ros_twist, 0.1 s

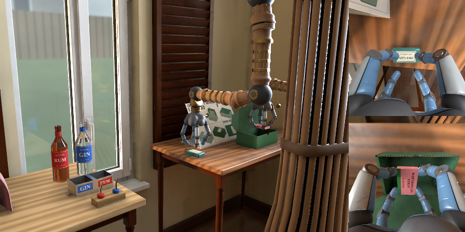R 502 -123 122, 0 0 -100, 41 91 0, 73, tips 0 -46 178, 48 3 178, 3 46 178, -47 -2 178. L 417 396 81, 0 0 -100, -32 -95 0, 65, tips 0 42 179, 43 0 179, 0 -43 179, -43 0 179. Base. Camera -1234 1175 623, 91 -36 -21, -36 -93 1

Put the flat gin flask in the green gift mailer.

right_twist: {linear: {x: 0.018, y: 0.000, z: -0.077}, angular: {x: 0.00, y: 0.00, z: 0.00}}
right_gripper: {position: 0.057}
right_thumb: {thumb_x: 0.000, thumb_y: 0.000, thumb_z: 0.000}
right_index: {index_x: 0.000, index_y: 0.000, index_z: 0.000}
right_middle: {middle_x: 0.000, middle_y: 0.000, middle_z: 0.000}
right_ring: {ring_x: 0.000, ring_y: 0.000, ring_z: 0.000}
left_twist: {linear: {x: 0.002, y: -0.003, z: -0.038}, angular: {x: 0.00, y: 0.00, z: 0.00}}
left_gripper: {position: 0.072}
left_thumb: {thumb_x: 0.000, thumb_y: 0.056, thumb_z: -0.001}
left_index: {index_x: 0.061, index_y: 0.000, index_z: 0.000}
left_middle: {middle_x: 0.000, middle_y: -0.061, middle_z: -0.001}
left_ring: {ring_x: -0.049, ring_y: 0.000, ring_z: 0.001}
cmd_vel: {linear: {x: 0.000, y: 0.000}, angular: {z: 0.00}}
